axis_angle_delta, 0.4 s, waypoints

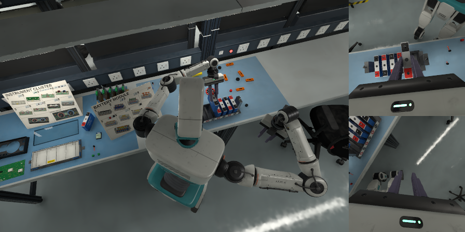R 332 -337 1064, 1 0 -100, -25 -97 0, 33. L 518 13 958, -34 -32 -88, -70 72 0, 26. Base. Camera -219 -116 2004, 41 25 -87, 48 -88 -3

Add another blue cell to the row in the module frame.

right position: -0.1 0.0 -0.1
left position: 0.0 0.3 -7.2; rotation: 0.34 -0.23 0.91 0.2; gripper: 1.4
base: 0.0 0.0 0.0
